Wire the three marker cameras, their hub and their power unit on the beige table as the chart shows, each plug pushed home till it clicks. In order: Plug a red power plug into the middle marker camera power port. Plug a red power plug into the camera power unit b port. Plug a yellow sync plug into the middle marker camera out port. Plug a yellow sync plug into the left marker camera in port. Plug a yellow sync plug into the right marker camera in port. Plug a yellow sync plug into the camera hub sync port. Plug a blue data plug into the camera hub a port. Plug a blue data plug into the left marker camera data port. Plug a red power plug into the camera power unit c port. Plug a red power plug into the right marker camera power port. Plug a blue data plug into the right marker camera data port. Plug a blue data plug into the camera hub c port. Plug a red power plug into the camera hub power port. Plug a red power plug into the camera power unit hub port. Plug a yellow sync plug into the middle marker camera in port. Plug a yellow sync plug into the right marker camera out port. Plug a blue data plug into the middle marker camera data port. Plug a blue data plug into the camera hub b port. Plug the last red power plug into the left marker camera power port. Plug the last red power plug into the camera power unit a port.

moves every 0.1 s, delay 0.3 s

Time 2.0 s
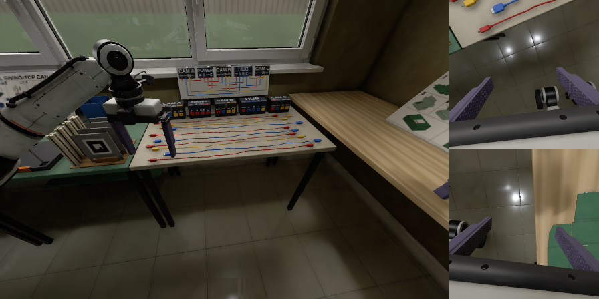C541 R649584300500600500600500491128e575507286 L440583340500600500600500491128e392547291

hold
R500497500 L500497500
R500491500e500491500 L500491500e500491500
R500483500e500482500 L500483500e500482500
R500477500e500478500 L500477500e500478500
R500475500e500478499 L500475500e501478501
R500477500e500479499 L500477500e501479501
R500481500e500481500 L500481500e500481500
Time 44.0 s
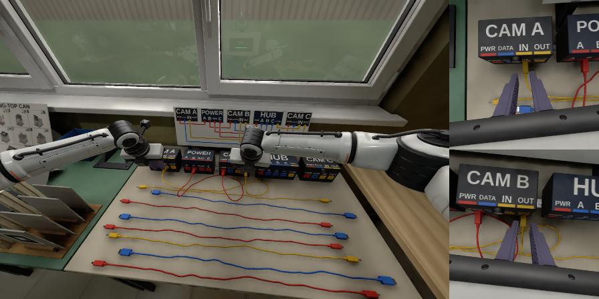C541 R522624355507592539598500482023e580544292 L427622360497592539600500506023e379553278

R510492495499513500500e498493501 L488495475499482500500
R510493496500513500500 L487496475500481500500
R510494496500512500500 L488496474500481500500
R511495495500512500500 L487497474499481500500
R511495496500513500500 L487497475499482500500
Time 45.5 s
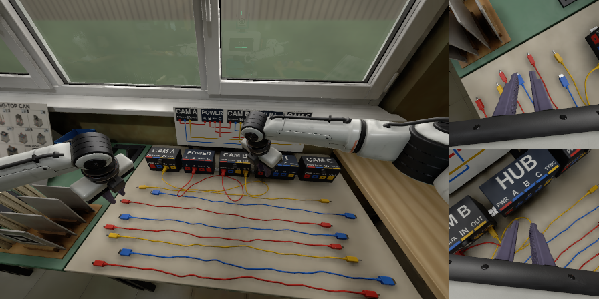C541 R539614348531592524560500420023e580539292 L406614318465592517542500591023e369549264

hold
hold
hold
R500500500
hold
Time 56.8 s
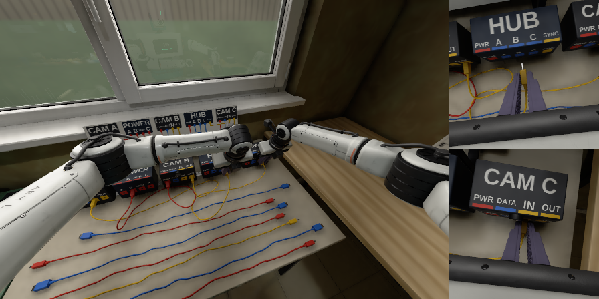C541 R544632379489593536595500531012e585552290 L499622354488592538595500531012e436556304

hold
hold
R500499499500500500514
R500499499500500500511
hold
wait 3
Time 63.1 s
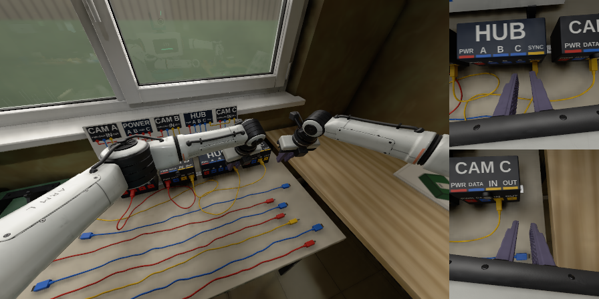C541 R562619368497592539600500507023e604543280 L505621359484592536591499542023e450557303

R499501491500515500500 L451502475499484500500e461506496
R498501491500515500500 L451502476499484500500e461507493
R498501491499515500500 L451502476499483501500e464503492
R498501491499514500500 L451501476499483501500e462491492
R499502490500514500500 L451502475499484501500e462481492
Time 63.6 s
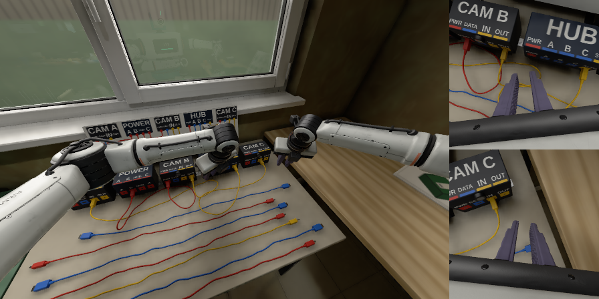C541 R561620362510592538597500475023e602542281 L476620345474592529572499569023e422559302

R499503490500515500500 L451501476499484500500e462486488
R499503490500515500500 L451501476498484500500e462496483
R499503491500515500500 L451502475498484500500e464500480
R499503491500515500500 L452502476499484501500e465499478
R499503491500515500500 L453501476500484501500
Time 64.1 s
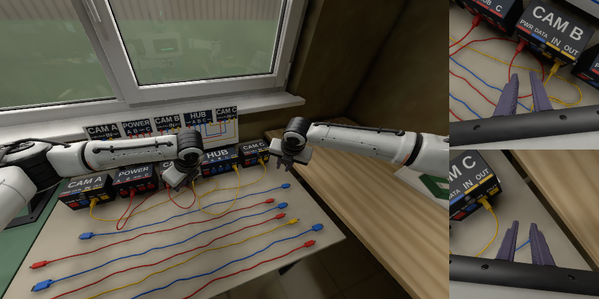C541 R560621357520592534586500449023e599542283 L450620332467592519548499587023e401554295

R499503491500515500500 L453501476499484501500
R499504491499514500500e491501505 L452501476499484500500
R500505491499514500500e491500505 L452501477500484500500
R500505491500515500500 L453501476500485501500
R501506492500515500500 L454501477499485501500
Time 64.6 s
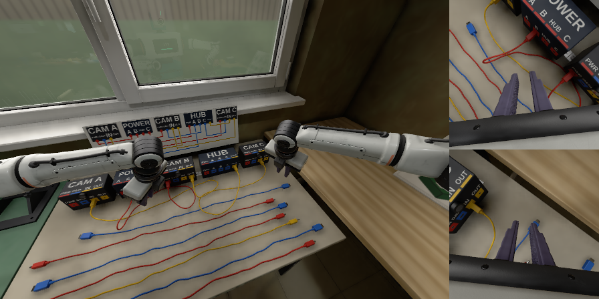C541 R559623352529592526568500427023e595543286 L423621318462592508520500598023e381553280

R501507494500515500500 L453502477499484500500
R502508495500515500500 L453506477500485500500
R502508497500514500500 L455510479500485500500
R503508499500514500500 L463516483500486500500
R503508500500514500500 L473520488500489501500
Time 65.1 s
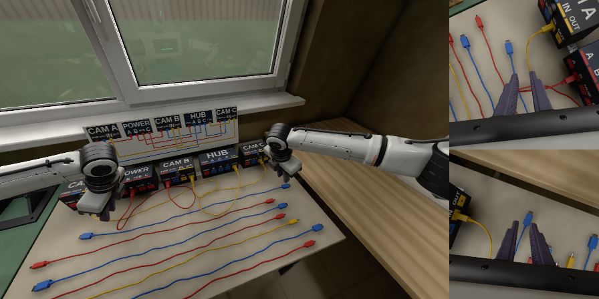C541 R560626348535592517544500410023e590546288 L397623305462592497491500600023e367548259

R502506500500509500500 L485514494500494501500
hold
hold
hold
hold
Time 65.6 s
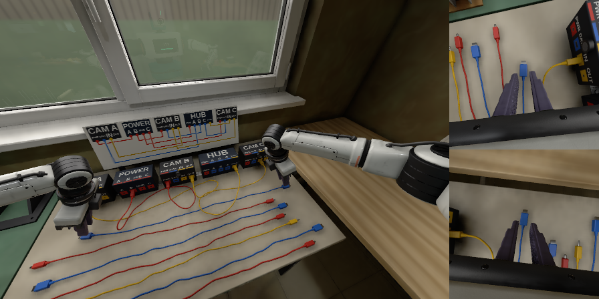C541 R561630348537592510526500404023e587549289 L385630300462592490474500597023e364547251

R505510502 L497509499500507500500
R509519503 L493518498500513500500
R508521502e500506499 L492519497500511500500
R506516502 L493517497500506500500
R504511502 L495513498500503500500
R503508501 L496509499
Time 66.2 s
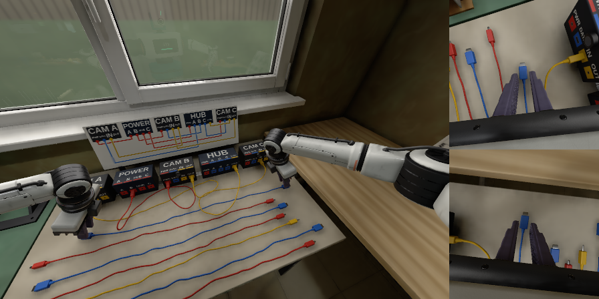C541 R564636349537592510527500404023e586551289 L383635299461592495487500599023e363547249

R502505501 L498505500
R501502500
hold
hold
R500500500500500500477 L500500500500500500477
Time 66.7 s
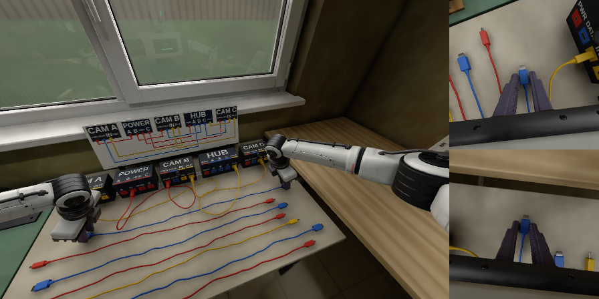C541 R565640349538592510527500404023e586553289 L381640298461592496490500599023e363547248

hold
hold
hold
hold
hold
R499498500 L501498500
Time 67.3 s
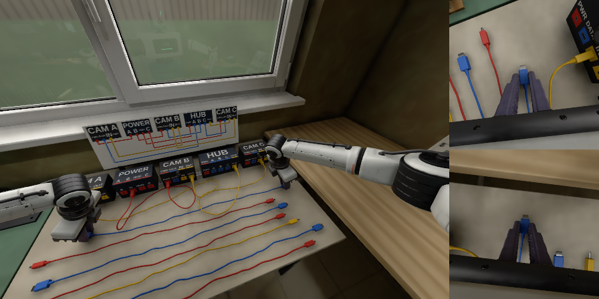C541 R565640349537592510527500404017e586553289 L381639298461592496490500599017e363548248

R493486499500497500500 L504489500500502500500
R486474498500492500500 L507481501500505500500
R481473497500487500500 L507481502500509500500
R478479498500484500500 L505485502500513500500
R475483499500483500500 L502487503500516500500
R472487500499482500500 L501487504500516500500
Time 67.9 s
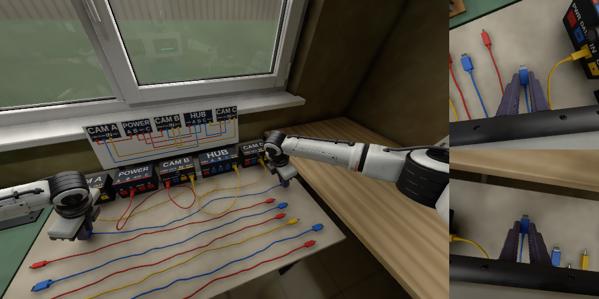C541 R561632349536592514535500406017e588548289 L383634299461592498496500600017e362546247

R470490501499481500500e492491504 L500488505500516500500
R469493502500482500500e491492504 L498489506499516500500
R470495502500482500500e492496503 L495491507499515500500
R469497502500481500500e490498504 L493493508500515500500
R469499502500482500500e489498504 L491494508501516500500
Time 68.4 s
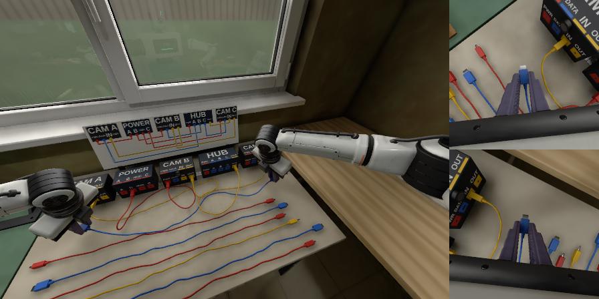C541 R548625348531592524562500421017e586544290 L384627300462592509522500597017e361543242

R469500502500482500500 L490495508500516500500
R469499503500481501500 L490497508500516500500
R469500502500481501500 L490499508500516500500
R469500502500482500500 L489500508500516500500
R469500502500482500500 L489500508500516500500
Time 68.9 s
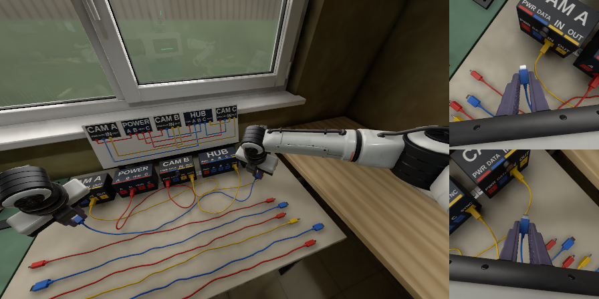C541 R531622350521592533585499448017e580542292 L380623305466592520551500586017e360539234

R469501503500482501500e488499503 L489501508500516500500
R469501503501482501500 L490502508500515500500
R469501503501482500500 L490503508500515500500
R469502503500481500500 L490503508501516500500
R469503504500481500500 L491504508501516500500
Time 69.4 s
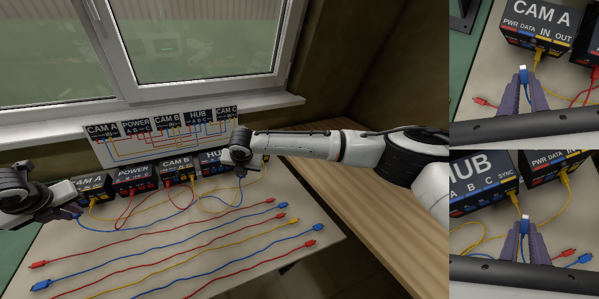C541 R513623351508592538598500481017e574543294 L374623309474592529575501567017e360535227

R470505505500482501500 L492506508500516500500
R472509506500483501500e482505502 L492509509500514500500
R474512507500484500500 L492511509500512500500e499502503
R482515509501490500500 L495514509500507500500
R491517508 L497514508
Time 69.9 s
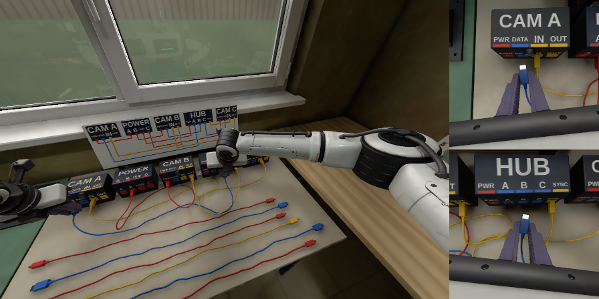C541 R495625354492592538598500519017e564546295 L368626314485592536592500539017e360533224

R497510505 L498508504
L499502501
R500500500
hold
hold
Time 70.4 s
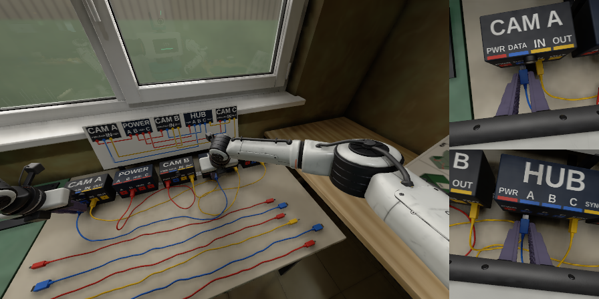C541 R488632357488592537595500531017e558551294 L366632318488592537595500531017e360536227

R500499502 L500500501
R499499504 L500499503
R499500505 L499499504
R498500505 L498500505
R498500505 L498500505
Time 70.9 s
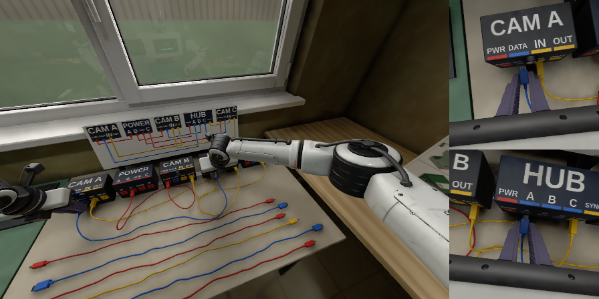C541 R488632358488592537595500531017e558551295 L366632318488592537595500531017e360536228

R498500506 L498499506
R497500507 L498499507
R497500508 L498500509
R497500510 L497500510
R496500511 L497500511
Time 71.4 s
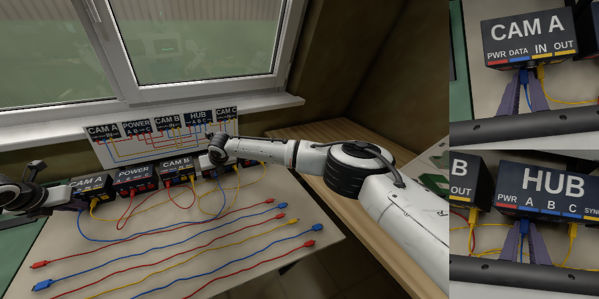C541 R487632360489592536595500531017e555552295 L365632320488593536595500531017e360537230

hold
R498500505 L499500505
R499500503502500501500 L500500502
R500500501 L501500500
R500500499 L501499498
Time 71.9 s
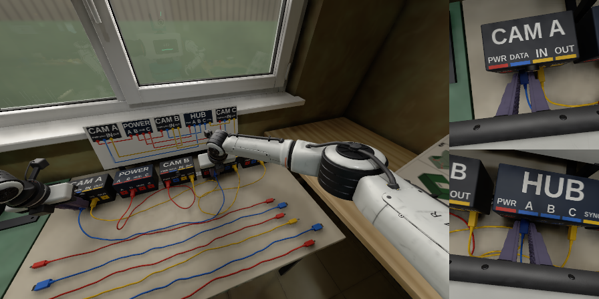C541 R487632361489593536595499531017e553552295 L365632322488593536595500531017e360538231

hold
hold
L500499500
hold
hold
hold
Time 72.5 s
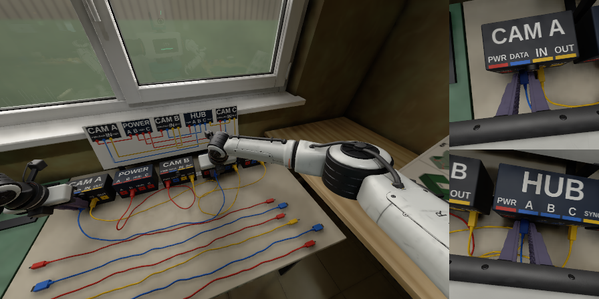C541 R487632360488592537595500531017e555552294 L365632321488592537595500531017e360537230

L500500500
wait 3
R500499499499500500515 L500500500500500500514
R500499499499500500506 L500500500500500500506
R500500499500500500500
hold
hold
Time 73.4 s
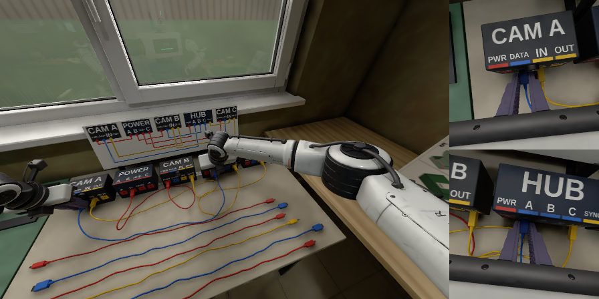C541 R487632360488592537595500531029e555552294 L365632321488592537595500531017e360537230

hold
R501499500 L500499499
R502492497 L502492496
R503482493 L503482492
R506478490500507500500 L503479490500494500500
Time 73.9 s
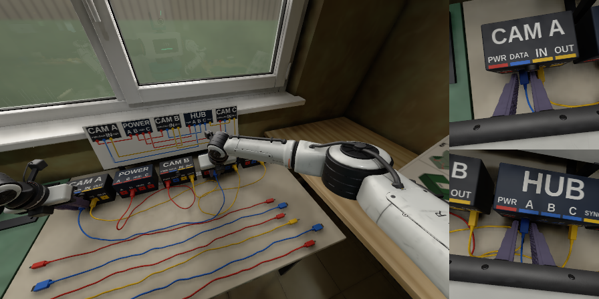C541 R487632360488592537595500531023e555552294 L365632321488592537595500531023e360537230

R508480488500515500500 L503482490500487500500
R513485487500518500500 L502487489500483500500
R519490486500518500500 L501490485500482500500
R522494486499519500500e510491500 L501493483500482500500
R522497486499519500500 L501495482500482500500
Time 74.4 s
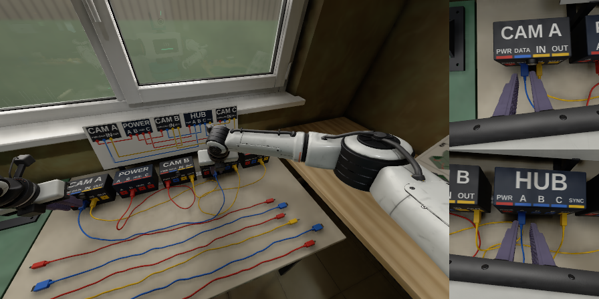C541 R490623356493592539599500517023e559547295 L367623317483592536590500543023e360535225

R523498487500519499500 L501497482499482500500
R524499487500519499500 L501498481499482500500
R524500487499519500500 L500500481500482500500
R523501487499519500500 L499500481500482500500
R523501486500519500500 L501501481500482499500
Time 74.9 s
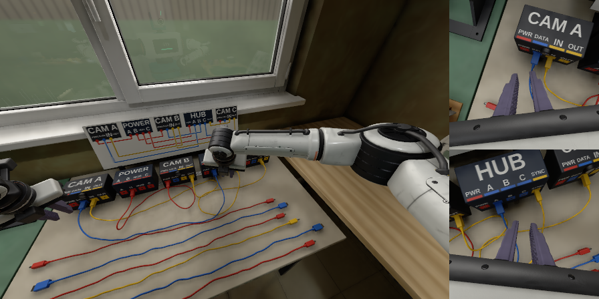C541 R504620347509592538597500477023e566543295 L367620306471592526567500574023e360533222

R523501487500519500500e508497499 L500501481500482500500
R523501487499519500500 L500502480499482500500
R524502487499519499500 L500502481499482500500
R524502488500518499500 L500503482500482500500
R524503488500518500500 L499504482500482500500
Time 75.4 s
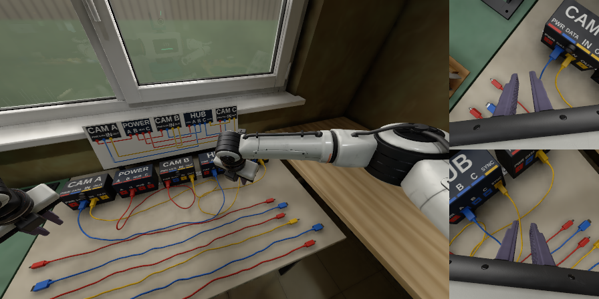C541 R515620341520592533585501447023e570542294 L367620296464592516541500591023e360532222

R523504488500519500500 L498504481499482500500
R523505488499519500500 L498505482500482500500
R523506489499519500500 L497508484500482500500
R523508490500519500500e509505497 L497511485500482500500
R520514493500519499500e505506498 L495513489500482500500e499506507
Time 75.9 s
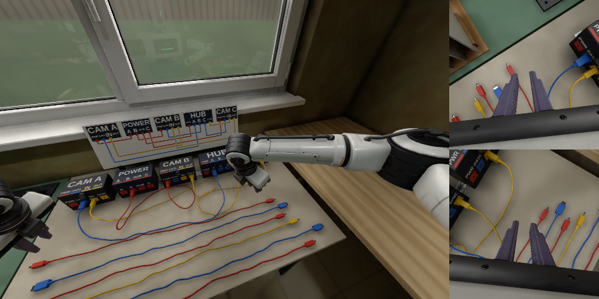C541 R530622333532592522557500418023e577545293 L366622285461592502504500600023e360533222

R517518497500518499500 L494515493500483500500
R510513499500512500500 L496511497500489500500
R504505500 L498504499
hold
L500500500500500500500
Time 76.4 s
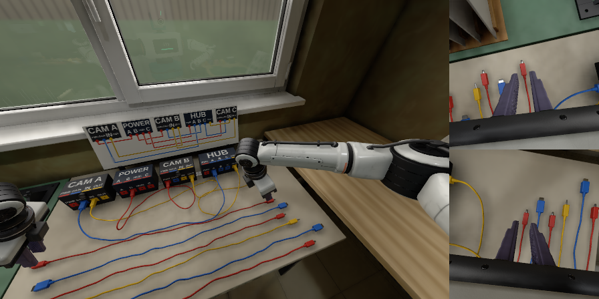C541 R539629330538592511529500404023e580548291 L364629280462592490475500597023e360535225

hold
R500500500
R503508501 L496508499
R507518502 L492518498
R508520503 L492520498
R506517503 L494517498
R505513502 L495512498
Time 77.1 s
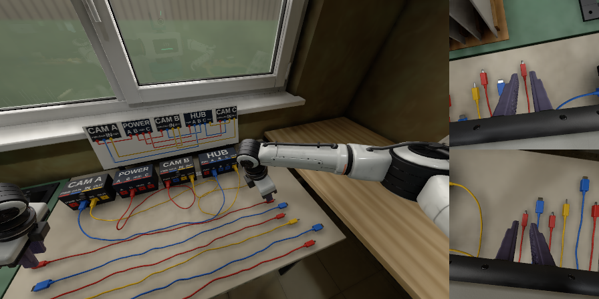C541 R540631330537592511528500404023e580550291 L363631280462592490473500596023e360535226

R504509502 L496509499
R502505501 L498505499
L499502500
hold
hold
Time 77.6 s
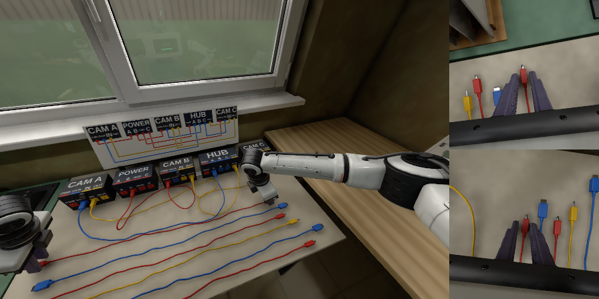C541 R543639332537592511528500404023e581554290 L360639279462592490473500596023e360536228

R500500500500500500477 L500500500500500499477
hold
hold
hold
hold
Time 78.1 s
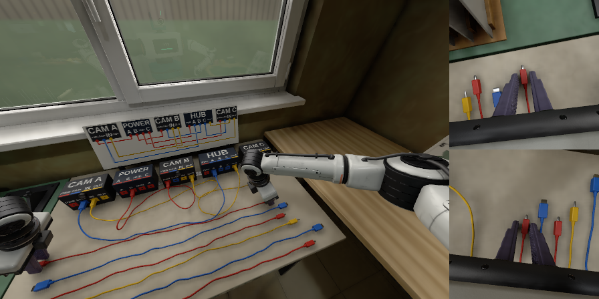C541 R544640332537592511528500404023e581555290 L360640279463592490473500596023e360536228

hold
R499499500 L501499500
R496490499500497500500 L506488502500502501500
R491479499500494500500e499485503 L512475505500506500500
R491477500500489500500 L517472508500511500500
R491481502499484500500 L521477512499515500500
R492485506499483500500 L523482517499517500500
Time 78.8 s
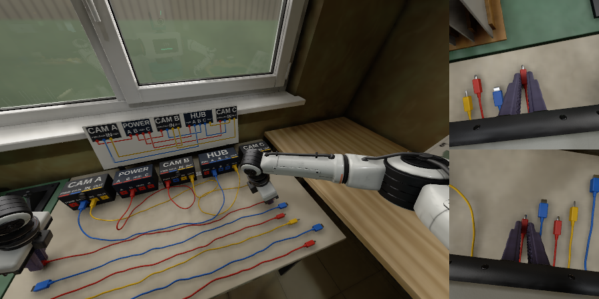C541 R543638331537592512530500405012e581554290 L361638279462592490474500597012e360536227

R493487509500482500500 L525486519500517500500
R493489511500482500500 L526490521500517500500
R493490514500482500500 L526494522500518500500
R494492515500482500500 L526497523500518500500
R495495516500482500500 L526498522500517500500
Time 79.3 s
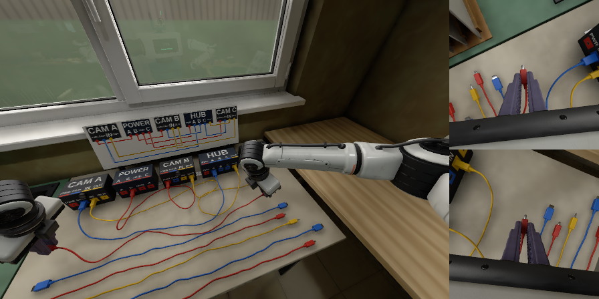C541 R538627334532592523558500419012e583546291 L374625287461592502505500600012e360537230

R495496517500482500500e504492499 L527499523500517499500
R496497518500482500500 L527500523500518499500
R496498518501482500500 L526500523501518500500
R496499518501482501500 L526499523501517500500
R496500517500481501500 L526500523500517500500e505506522
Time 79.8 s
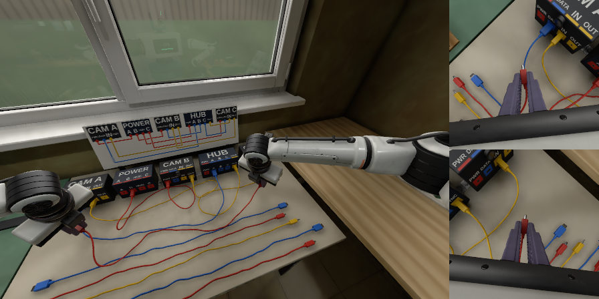C541 R534623343522592532583499444012e585542290 L388623300464592514538500592012e361542241

R497500517500482500500 L525500523500518500500
R497501518500482500500 L525500523500518499500
R496502518500482500500 L526501523500517499500
R496502517500482500500 L526501523501517500500
R496503517500481500500 L526501523501518500500
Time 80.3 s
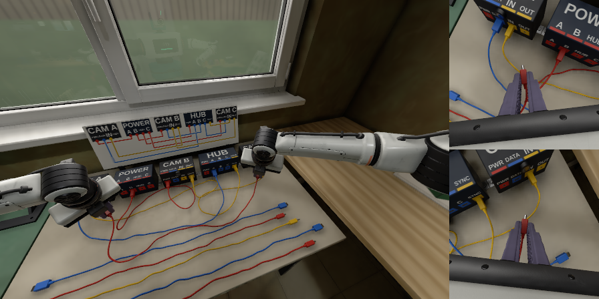C541 R533624353510592537597500476012e588543289 L403623313471592526567501574012e364547252

R496504517501481500500 L525503524500518500500
R496505517501482500500 L524505524500517500500
R497507517500483500500e496504501 L521508525501516499500
R496509516500483501500e493506503 L518512524501515499500
R496513514500488500500 L511516519500510500500
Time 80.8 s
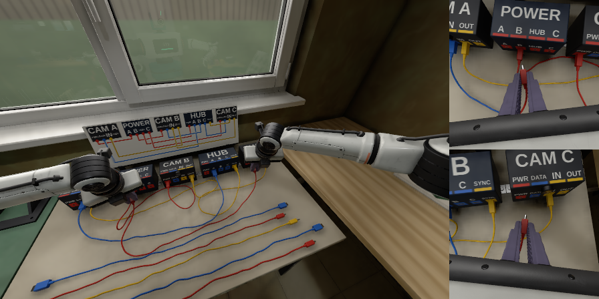C541 R531625361497592539600500508012e588545289 L416624325480592533586500550012e367550261

R497516511 L504517513500504500500
R497511507 L500511506
L499504501
R500500500
hold
